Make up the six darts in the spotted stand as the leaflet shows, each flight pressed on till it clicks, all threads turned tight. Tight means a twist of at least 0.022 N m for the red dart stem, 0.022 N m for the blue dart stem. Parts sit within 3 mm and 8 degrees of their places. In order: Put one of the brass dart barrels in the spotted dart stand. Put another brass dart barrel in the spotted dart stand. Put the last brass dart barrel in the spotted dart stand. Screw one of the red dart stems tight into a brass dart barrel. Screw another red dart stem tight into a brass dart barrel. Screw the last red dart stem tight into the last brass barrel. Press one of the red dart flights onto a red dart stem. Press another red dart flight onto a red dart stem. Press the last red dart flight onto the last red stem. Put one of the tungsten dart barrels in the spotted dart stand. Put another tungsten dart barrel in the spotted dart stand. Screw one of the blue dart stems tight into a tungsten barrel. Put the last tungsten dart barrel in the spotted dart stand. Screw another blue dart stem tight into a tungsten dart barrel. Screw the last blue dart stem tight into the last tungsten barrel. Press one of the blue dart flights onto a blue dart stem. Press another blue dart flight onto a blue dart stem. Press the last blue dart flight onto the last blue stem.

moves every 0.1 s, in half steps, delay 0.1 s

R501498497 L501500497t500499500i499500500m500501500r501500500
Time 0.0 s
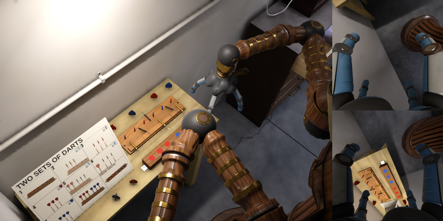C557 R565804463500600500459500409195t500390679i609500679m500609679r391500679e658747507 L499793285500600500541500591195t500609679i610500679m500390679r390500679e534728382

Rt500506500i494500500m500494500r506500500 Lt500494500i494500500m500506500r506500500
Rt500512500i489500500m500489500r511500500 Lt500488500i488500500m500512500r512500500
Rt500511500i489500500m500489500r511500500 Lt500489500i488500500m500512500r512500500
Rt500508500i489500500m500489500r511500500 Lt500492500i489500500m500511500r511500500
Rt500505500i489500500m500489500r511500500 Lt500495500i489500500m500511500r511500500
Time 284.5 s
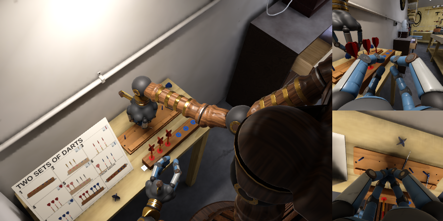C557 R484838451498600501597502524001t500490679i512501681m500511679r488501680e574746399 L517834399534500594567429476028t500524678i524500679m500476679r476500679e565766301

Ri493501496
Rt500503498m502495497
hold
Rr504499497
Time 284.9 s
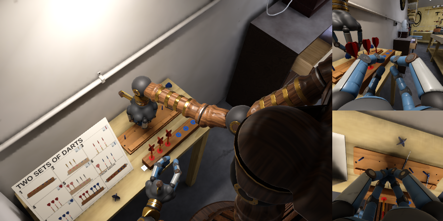C557 R484838451498600501597502524002t500490679i512501680m500511679r488501679e574746399 L517834399534500594567429476028t500524678i524500679m500476679r476500679e565766301

Rt500503498
hold
Ri494501496m502496497
hold
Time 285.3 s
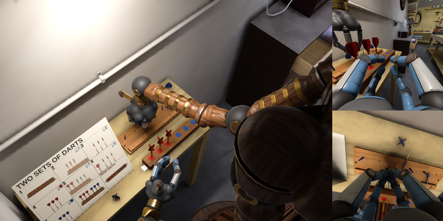C557 R484838451498600501597502524002t500490679i512500680m500511679r488501679e574746399 L517834399534500594567429476028t500524678i524500679m500476679r476500679e565766301

hold
hold
Rt500499500i498500499m501503500r500499500
Rt500502500i497500499r502499500
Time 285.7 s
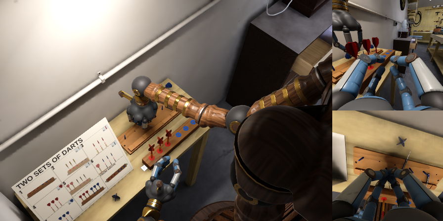C557 R484838451498600501597502524002t500490678i512501680m501512679r488501679e574746399 L517834399534500594567429476028t500524678i524500679m500476679r476500679e565766301

Rt500502500m501503500
Ri496500499m501503500r504499499
R504498501502498501500t500502499r504499499
R509498501505496506500t500502498i495500497m501497498r504499497
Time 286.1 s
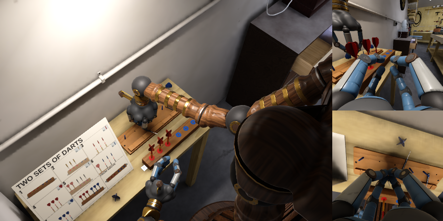C557 R484838451498600501597502524007t500490679i512501681m501516679r488501680e574746399 L517834399534500594567429476028t500524678i524500679m500476679r476500679e565766301

R518498503508492513500t500502497i495499496m500496498
R528496505514486522500m500496498
R537496506521480529500
R541496507523478533500
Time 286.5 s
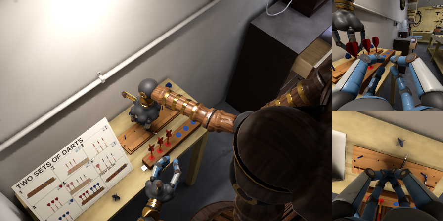C557 R487838452486599509594511532005t500489678i512501679m501514678r488501679e592756394 L517834399534500594566429475028t500524678i524500679m500476679r476500679e565766301

R540496506520478534500t500502499i496500498e632552506
R537498506517478536500e631540522
R536498508515478535500
R537496506512480535500r503499498
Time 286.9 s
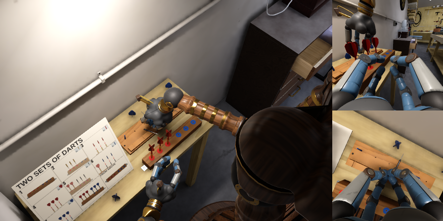C557 R495837453460590520583526550005t500489678i512501679m501514678r488501679e621766399 L517834399534500594567429475028t500524678i524500679m500476679r476500679e565766301

R537496503507482539500
R539496500503484541500e622502556
R540496499503486541500e611496543
R545498495502488546500e610488545
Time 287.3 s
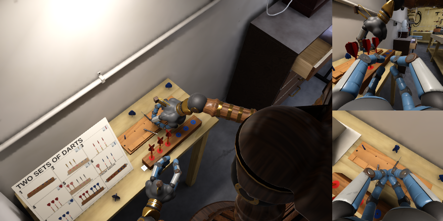C557 R501835454435574518566543562005t500489678i512501679m501514677r488501678e648767410 L517834399534500594567429475028t500524678i524500679m500476679r476500679e565766301

R548498490503490548500e606480554
R552496492507492549500
R553494490517494549500
R555494487523496548500
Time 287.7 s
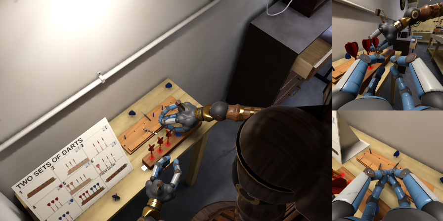C557 R510834452413547517544558569005t500489678i512501679m501514677r488501678e668763417 L517834399534500594567430476028t500524678i524500679m500476679r476500679e565766301

R554494482520500548500
R554496479515504549500i497500498
R551496475503518548500e491508467
R549494471490534549500e473514447
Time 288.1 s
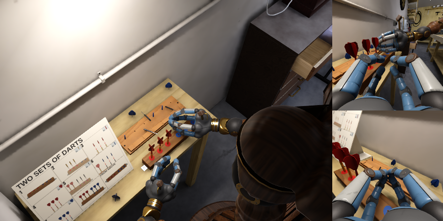C557 R521831448403512523525560576005t500489678i512501679m501514677r488501678e672762413 L517834399534500594567430476028t500524678i524500679m500476679r476500679e565766301

R535492463488544545500e455518442
R524492458489550536500e441518445
R515494461489548526500e434516452
R508498467490544518500
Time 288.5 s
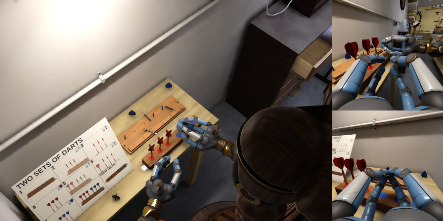C557 R529829441416487553527574561005t500489678i512501679m501514677r488501678e662765402 L517834399534500594567430476028t500524678i524500679m500476679r476500679e565766301

R505508479495528511500
R504516491499512504500
R502512497
R503504499
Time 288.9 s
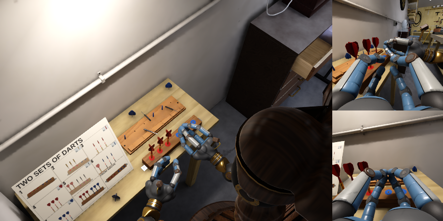C557 R530831438426484566532578554005t500489678i512501679m501514677r488501678e653767399 L517834399534500594567429476028t500524678i524500679m500476679r476500679e565766301

Ri496500498
hold
hold
hold
hold
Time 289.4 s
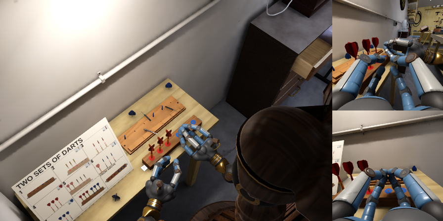C557 R530831438427484566532578554005t500489678i512501679m501514677r488501678e653767399 L517834399534500594567429476028t500524678i524500679m500476679r476500679e565766301

R498500499
hold
R501500498
hold
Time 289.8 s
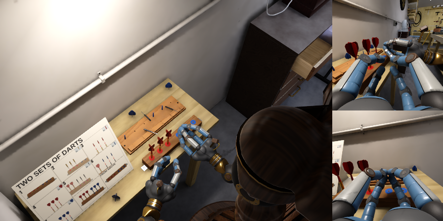C557 R530831438427484566532578554005t500489678i512501679m501514677r488501678e653767399 L517834399534500594567429476028t500524678i524500679m500476679r476500679e565766301

hold
hold
hold
hold
hold
hold
hold
hold
hold
hold
hold
Rt500501499
hold
hold
Rt500502499
hold
hold
hold
hold
hold
hold
hold
hold
hold
hold
hold
hold
hold
hold
hold
Ri495500498
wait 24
Ri496500497
hold
hold
Ri496500498
hold
hold
hold
hold
hold
hold
hold
R506498509497496498500
R511494522493490493500t500499500i498500499m501499500r501499499
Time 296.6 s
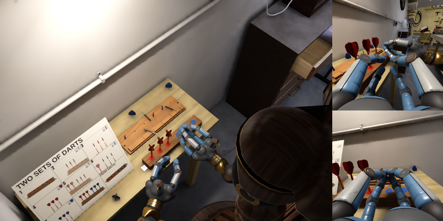C557 R530831439426485565532578554005t500489678i512501679m501514677r488501678e654767399 L517834399534500594567429476028t500524678i524500679m500476679r476500679e565766301

R524490543489480485500t500493500i505500500m501504501r495499500
R529486559487474476500t500489500i510500500m501507501r490499500
R524484563487472469500t500490501i510500500m500507501r491500501e607470538
R511484558488474465500t500495501i506500501r494500501e584472534
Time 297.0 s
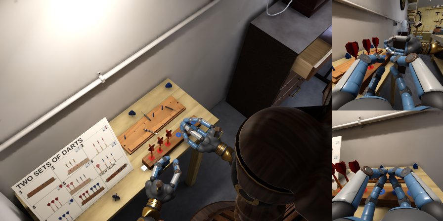C557 R533830448417501555535578552018t500480678i518500678m502518678r482500678e675762404 L517834399534500594567430475028t500524678i524500679m500476679r476500679e565766301

R499486540491480472500t500499501
R492490519493488483500t500501500m499500500
R488496506494494488500r501500500
R489496502492496490500t500501500i499500500
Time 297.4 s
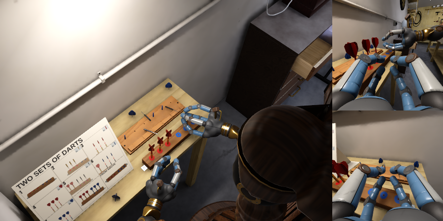C557 R533829455412520544543575551024t500478679i522500679m501521679r478500679e681760404 L517834399534500594567429476028t500524678i524500679m500476679r476500679e565766301

R491496503494496491500
R489496505494494491500
R488496506491494492500t500501500m499499500
R488496506491496492500i499500500
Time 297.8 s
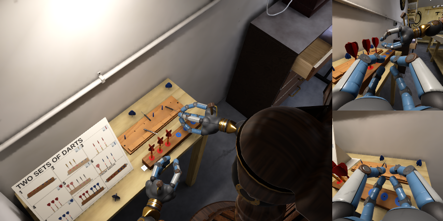C557 R530828456413529539546574549023t500479679i521500679m501521679r479500679e679761398 L517834399534500594567430476028t500524678i524500679m500476679r476500679e565766301

R489498505494496491500
R486496503494496491500
R483496500494494491500e461508451
R483496503492494490500e460508463
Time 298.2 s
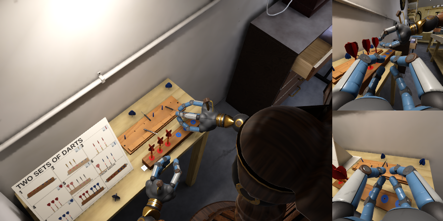C557 R526828457414537534550573546021t500480679i520500679m500520679r479500679e672762387 L517834399534500594567429476028t500524678i524500679m500476679r476500679e565766301

R481498504492496490500e462506474
R482498505492496490500e464506485
R483498503492496490500e471506497
R483498503492496490500e473506503
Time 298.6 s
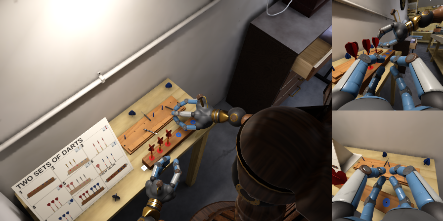C557 R523829458415545529553572544021t500480679i520500679m500520679r479500679e664764383 L517834399534500594567429476028t500524678i524500679m500476679r476500679e565766301

R482498502492494490500e476506510
R480496501492494487500e475508515
R465498495491490474500e453512526
R447502492491486457500e426514551
